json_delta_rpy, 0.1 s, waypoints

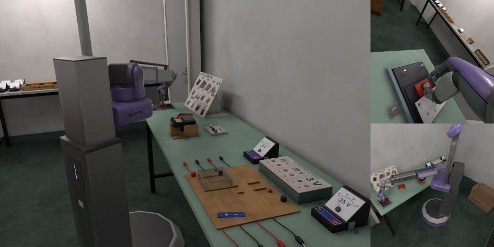R 707 506 68, 0 2 -100, -1 100 2, 25, tips 15 27 122, 23 68 123, 6 67 123, -9 31 79, -18 32 70. Base. Camera -777 -1274 606, 67 68 -31, 71 -71 -4

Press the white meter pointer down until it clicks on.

{"arm": {"position": {"x": 0.0, "y": 0.0, "z": -10.0}, "rotation": {"roll": 1.2, "pitch": 0.3, "yaw": 0.0}, "thumb": {"thumb_x": -0.1, "thumb_y": 0.5, "thumb_z": 0.0}, "index": {"index_x": 0.0, "index_y": -0.1, "index_z": 0.0}, "middle": {"middle_x": 0.0, "middle_y": -0.1, "middle_z": 0.0}, "ring": {"ring_x": 0.8, "ring_y": -0.7, "ring_z": -1.3}, "little": {"little_x": 0.3, "little_y": 0.4, "little_z": 1.0}}, "base": {"forward": -0.6, "left": 0.2, "turn_left": 0.0}}
